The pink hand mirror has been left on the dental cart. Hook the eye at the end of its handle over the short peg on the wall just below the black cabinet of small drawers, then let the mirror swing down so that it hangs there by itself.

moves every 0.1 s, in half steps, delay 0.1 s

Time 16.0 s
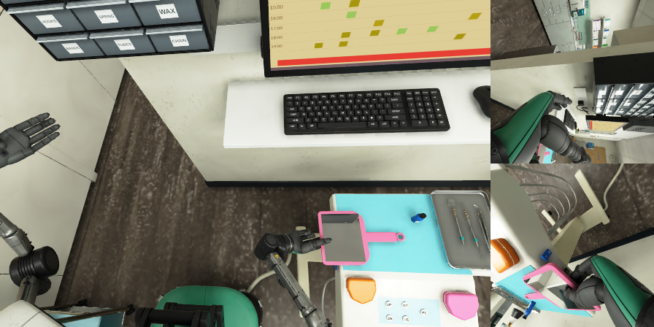C565 R543723282598500522500600499003t515538625i521555625m503556625r490540566l478539559e533678205 L363612332592461497479456413096t515512623i521394624m504394625r487393622l472396602e320691263

Rt502526489
hold
hold
R500494500501500496500
R500486500500500490500
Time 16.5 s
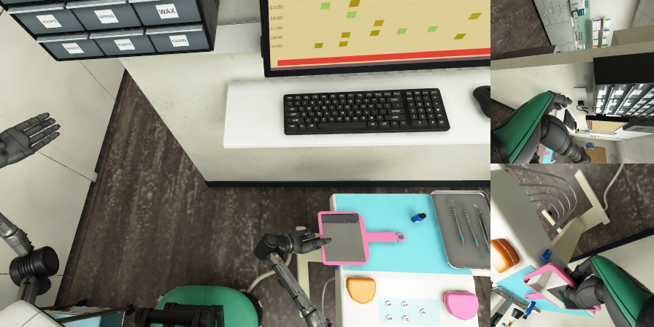C565 R543723282598499522501600499003t515538625i521555625m503556625r490540566l478539559e533678205 L363612332592461497479456413096t515512623i521394624m504394625r487393622l472396602e320691263

R500474500500498484500
R497462500498500480500
R490456500501500477500
R484456500501500477500
R486464499500500482500
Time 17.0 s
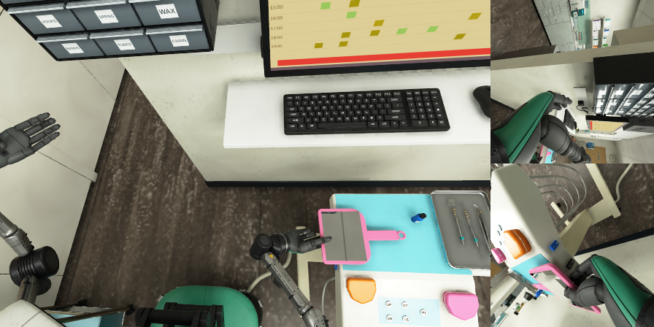C565 R541713282596482523519598499003t516538625i521555625m503555624r490540566l478539559e533680207 L363612332592461497479456413096t515512623i521394624m504394625r487393622l472396602e320691263

R489472501499500486500
R493486499499500492500
hold
hold
R500498500501500498500
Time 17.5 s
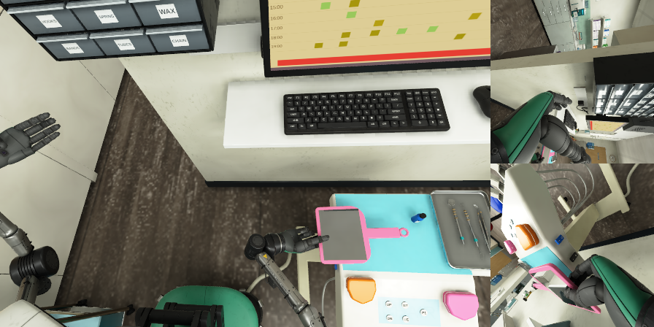C565 R540710282595477523524597499003t516538625i521555625m503555624r490540566l478539559e532681208 L363612332592461497479456413096t515512623i521394624m504394625r487393622l472396602e320691263

hold
hold
R495496506503496497500
R490492515508490494500
R480488525515484491500
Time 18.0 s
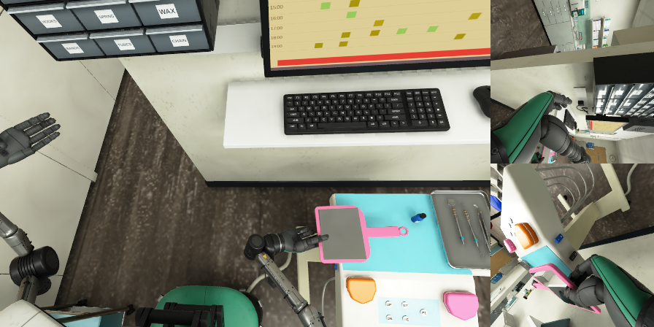C565 R538709285593474526526596504003t516538625i521555625m503555624r490540566l478539559e532682209 L363612332592461497479456413096t515512623i521394624m504394625r487393622l472396602e320691263

R470486530519480490500
R456486534521476487500
R447486537524472486500
R437488536527472486500
R429488533529474487500
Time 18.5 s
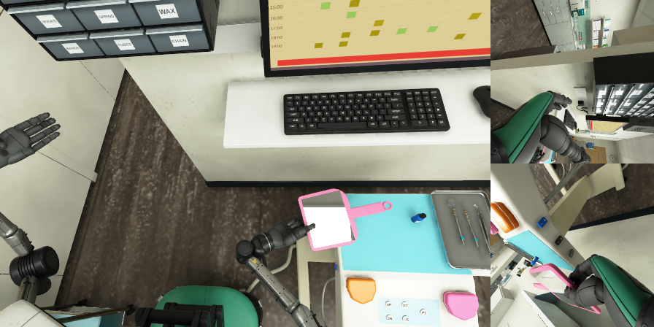C565 R525705294582458538532590530003t516538625i521555625m503555624r490540566l478539559e529687210 L363612332592461497479456413096t515512623i521394624m504394625r487393622l472396602e320691263

R421488531530476488500
R415486528531478487500
R409484529533480485500
R403480529534482484500
R401476530534484484500
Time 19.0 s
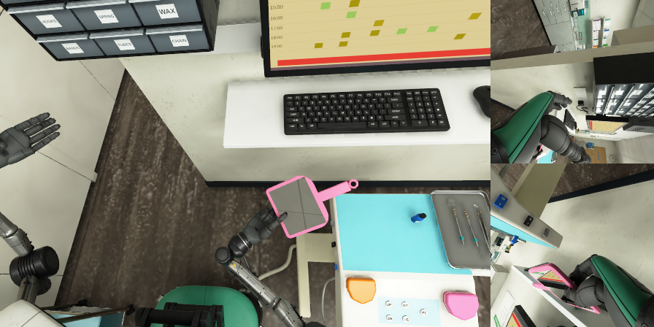C565 R502701301570439537533573559002t516538625i521555625m503555624r490540566l478539559e520701216 L363612332592461497479456413096t515512623i521394624m504394625r487393622l472396602e320691263

R399474531534486481500
R401472535533488478500
R401468538532488477500
R402464541529486474500
R404462545527486473500
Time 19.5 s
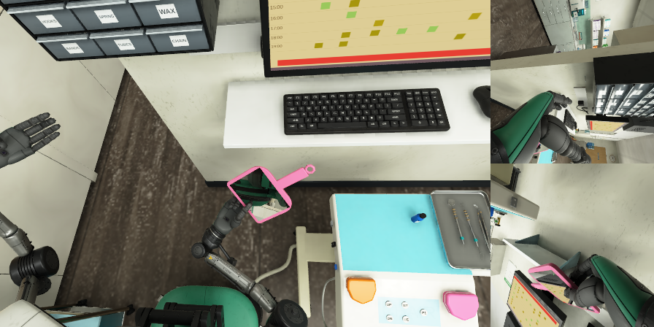C565 R478693309555420525536550579002t516538625i521555625m503555624r490540566l478539559e504711229 L363612332592461497479456413096t515512623i521394624m504394625r487393622l472396602e320691263

R405462549526484472500e449502562
R407462553523484469500e454494563
R412462557518482468500e459488559
R415462562515482469500
R419462568511482468500
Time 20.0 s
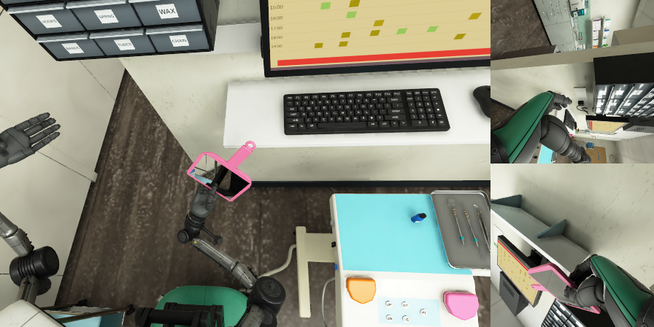C565 R453684322530406514533524591002t516538625i521555625m503555624r490540566l478539559e491710244 L363613332592461497479456413096t515512623i521394624m504394625r487393622l472396602e320691263

R423462572508482465500
R428464578504482467500
R434466583500482469500
R438468589494482472500
R444470591489482473500
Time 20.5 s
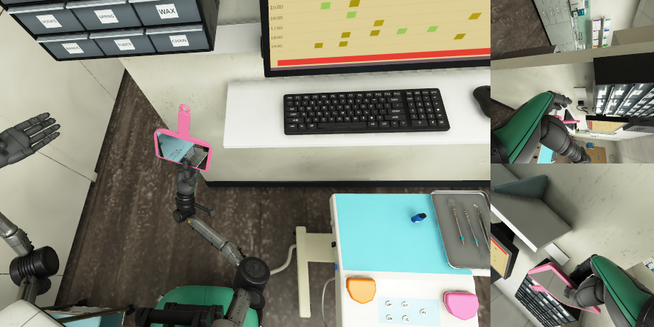C565 R433675342501401512523512597002t516538625i521555625m503555624r490540566l478539559e481703257 L363612332592461497479456413096t515512623i521394624m504394625r487393622l472396602e320691263

R451472592485482477500
R458476589482482480500
R465480580480484486500
R472484565479486491500
R482490550483490496500
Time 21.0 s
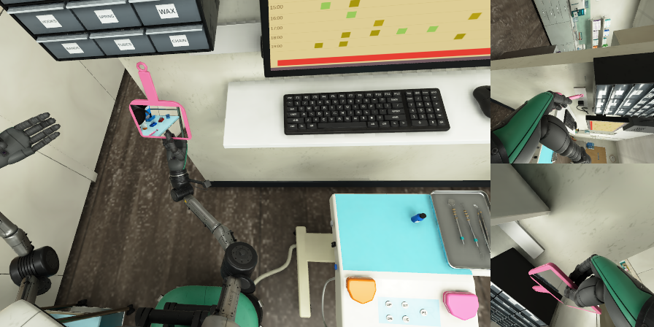C565 R420669363483404523512522597002t516538625i521555625m503555624r490540566l478539559e474695265 L363613332592461497479456413096t515512623i521394624m504394625r487393622l472396602e320691263

R488492537487492497500
R496496520
R499498507496498499500
hold
hold
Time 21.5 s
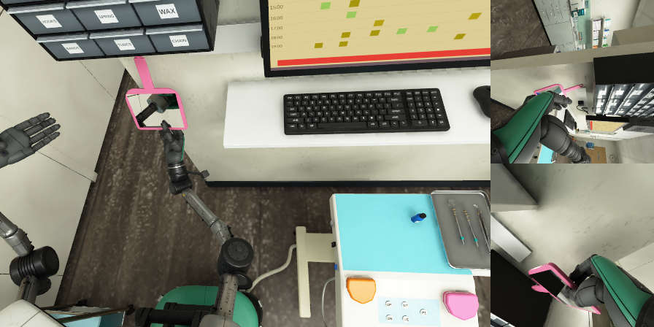C565 R418669368480406529508527596002t516538625i521555625m503555624r490540566l478539559e473693267 L363613332592461497479456413096t515512623i521394624m504394625r487393622l472396602e320691263

hold
hold
R503498500
R504498498
hold
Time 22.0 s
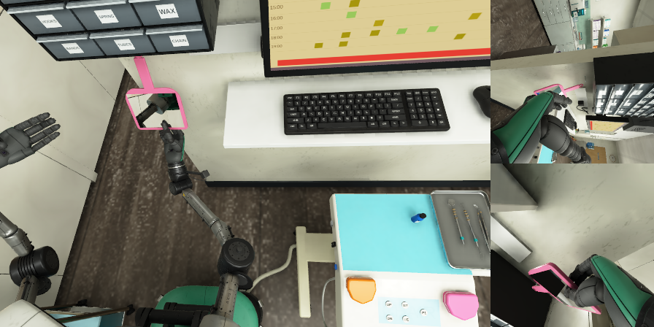C565 R419669368480406529508528596002t516538625i521555625m503555624r490540566l478539559e474693267 L363613332592461497479456413096t515512623i521394624m504394625r487393622l472396602e320691263

hold
hold
R498490499
R497482497
R494474501502500501500
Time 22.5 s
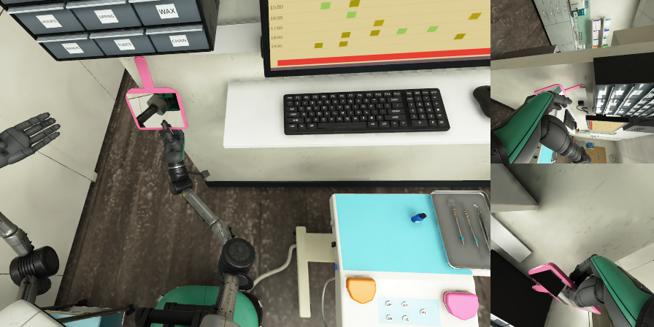C565 R418667368481406529509528596002t516538625i521555625m503555624r490540566l478539559e474693267 L363613332592461497479456413096t515512623i521394624m504394625r487393622l472396602e320691263

R493474505e498486509
R494472511e497482510
R497476513
R498482519
R499492523
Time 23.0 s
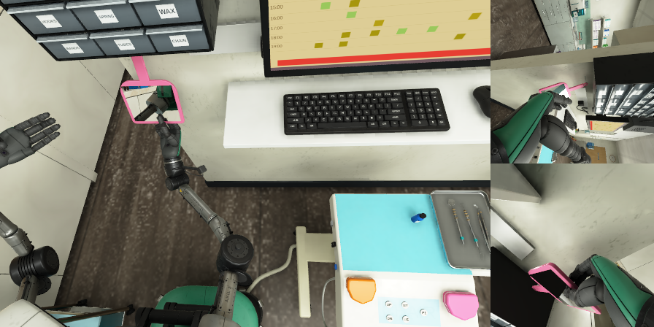C565 R418662371481406528508527596002t516538625i521555625m503555624r490540566l478539559e472689269 L363612332592461497479456413096t515512623i521394624m504394625r487393622l472396602e320691263

R500498526
R501502527
R498504527
R500504526
R501502521
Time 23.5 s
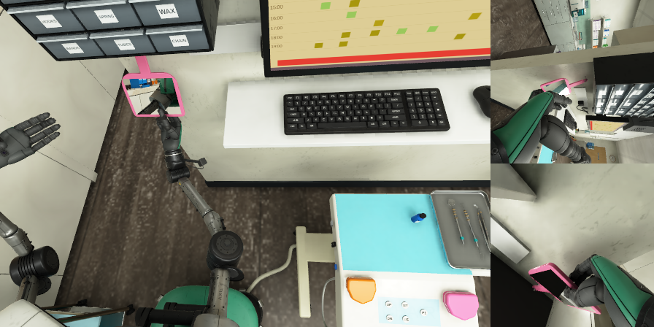C565 R417662377481406528508527596002t516538625i521555625m503555624r490540566l478539559e465685271 L363613332592461497479456413096t515512623i521394624m504394625r487393622l472396602e320691263

R501502514
hold
R502500501
hold
hold
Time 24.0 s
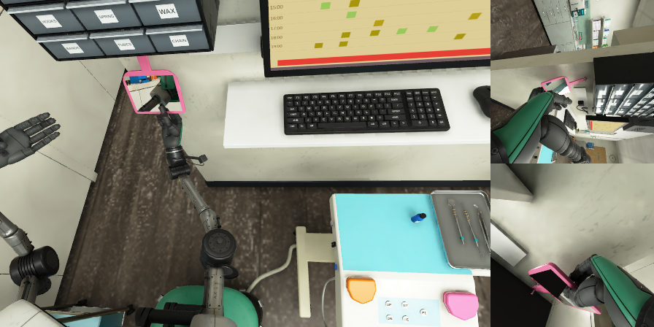C565 R418663379481406528508527596002t516538625i521555625m503555624r490540566l478539559e462684272 L363613332592461497479456413096t515512623i521394624m504394625r487393622l472396602e320691263

R500498500
hold
R500498500t499503499i500497499m500496498
R500500500t500501500i500499500m500499500
R499502502t500499500i500501500m500501500
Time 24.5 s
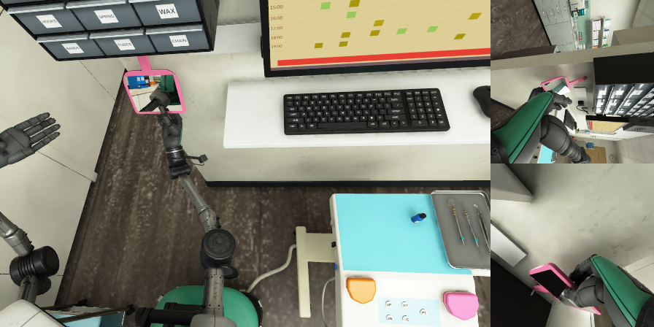C565 R418663380481406528508527596005t515536626i521556625m503555624r490540566l478539559e462684272 L363612332592461497479456413096t515512623i521394624m504394625r487393622l472396602e320691263

R500502503i500502500m500502500
R500502503t500499499i500502500m500503500
R502502501t500498499i499503500m500503500
R501508498497500500500t500491499i500509500m501509500
R501514496493500499500t500487500i502514501m502514501
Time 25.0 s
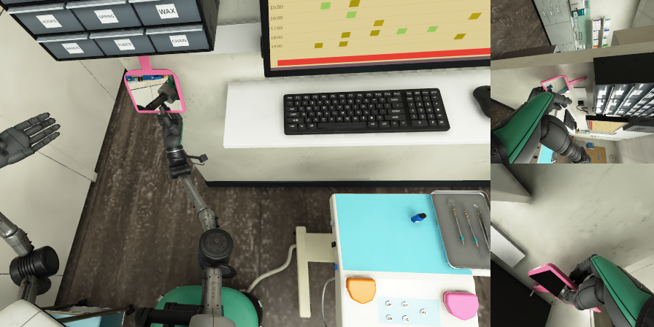C565 R418664380481406529508528596019t516530625i520564625m503563625r490540566l478539559e461684272 L363613332592461497479456413096t515512623i521394624m504394625r487393622l472396602e320691263

R502526491487500500500t500484500i503518501m502518501
R503536487483500502500t499484500i502518500m502518501
R506548477477500502500t499483500i501518500m501518500
R508552465473500501500t500483500i501517500m501517500
R509544448473500501500t500483500i501517500m501517500
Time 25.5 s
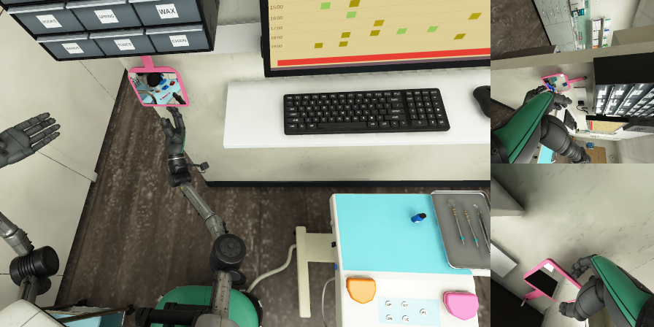C565 R419674376482412544508544590070t515506625i523591626m506590626r490540566l478539559e471692267 L363613332592461497479456413096t515512623i521394624m504394625r487393622l472396602e320691263

R511526429476500501500t500486499i500512499m501512499
R513512418479498501500i500504499m500505499
R513504412482498500500e572524453
R513502415484500500500
R512502422486500501500
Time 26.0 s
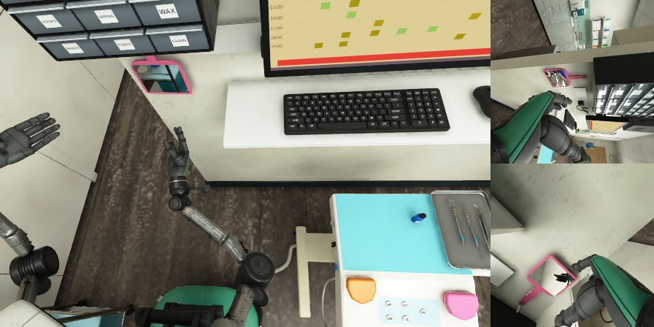C565 R422679357482423561508561579092t515493624i523597627m506601625r490540566l478539559e489701255 L363612332592461497479456413096t515512623i521394624m504394625r487393622l472396602e320691263

R509502435487500503500
R507502451492500501500
R504500470494502501500
hold
hold
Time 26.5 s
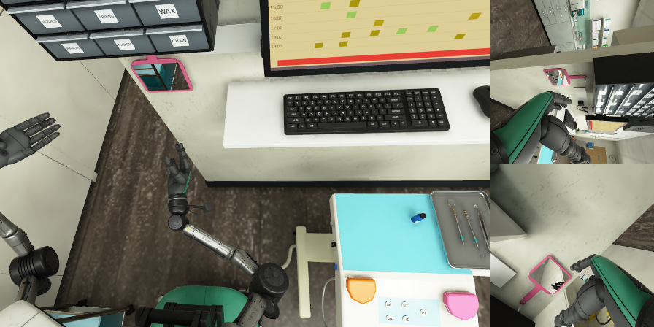C565 R424680347482428567508567574092t515492624i523597627m506601625r490540566l478539559e496702250 L363612332592461497479456413096t515512623i521394624m504394625r487393622l472396602e320691263

R500500500
hold
hold
hold
hold
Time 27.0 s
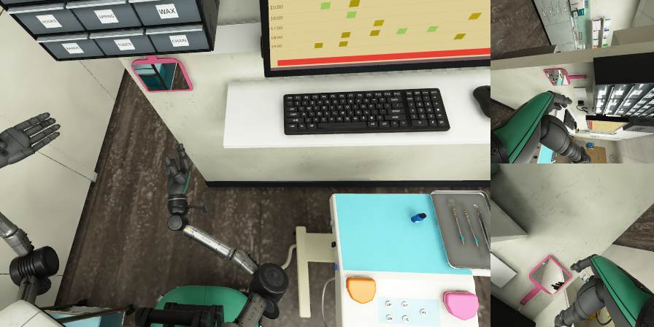C565 R424680347483428567508567574092t515492624i523597627m506601625r490540566l478539559e496703250 L363612332592461497479456413096t515512623i521394624m504394625r487393622l472396602e320691263

hold
hold
hold
hold
hold
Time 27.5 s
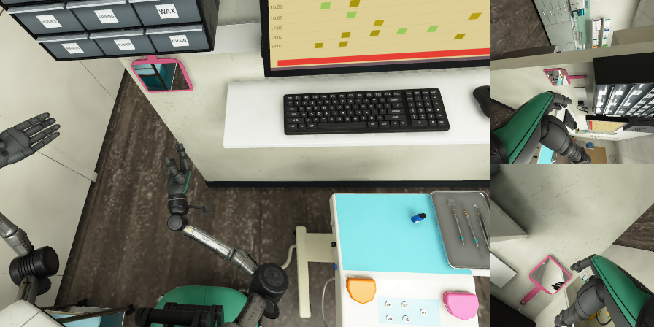C565 R424680347483428567508567574092t515492624i523597627m506601625r490540566l478539559e496703250 L363612332592461497479456413096t515512623i521394624m504394625r487393622l472396602e320691263

done
